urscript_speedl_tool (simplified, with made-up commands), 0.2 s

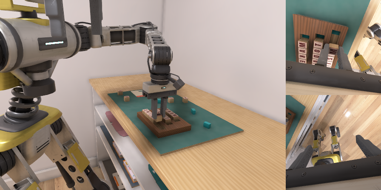R -110 4 360, 0 100 0, -26 0 -97, 110. L 61 295 629, 0 100 0, -91 0 -42, 23. Base. Camera 365, 1 33 94, 100 -2 0

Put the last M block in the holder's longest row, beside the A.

right: speedl(in_tool([0.000, 0.000, 0.000, 0.00, 0.00, 0.00]), a=5)
right: rq_move(0)
left: speedl(in_tool([-0.005, -0.001, 0.064, 0.00, 0.00, 0.05]), a=5)
left: rq_move(255)
set_base([0.000, 0.000, 0.00])
